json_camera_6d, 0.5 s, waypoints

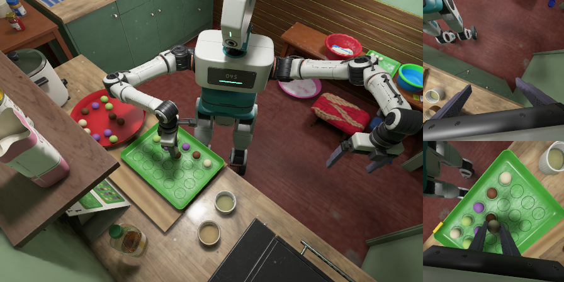R -160 38 1007, -4 53 85, -9 84 -53, 33. L 478 88 815, -3 53 84, 99 12 -4, 128. Base. Camera 989, 4 -53 -85
{"right": {"position": [-0.160, 0.038, 1.007], "rotation": [0.995, 0.100, -0.018, -0.094, 0.843, -0.529], "gripper": 0.033}, "left": {"position": [0.478, 0.088, 0.815], "rotation": [0.123, -0.837, 0.534, 0.992, 0.122, -0.036], "gripper": 0.128}, "base": [0.000, 0.000, 0.000]}

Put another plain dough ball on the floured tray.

{"right": {"position": [-0.107, 0.098, 1.038], "rotation": [0.996, 0.090, -0.014, -0.083, 0.843, -0.531], "gripper": 0.043}, "left": {"position": [0.478, 0.088, 0.815], "rotation": [0.123, -0.837, 0.533, 0.992, 0.123, -0.036], "gripper": 0.128}, "base": [0.000, 0.000, 0.000]}
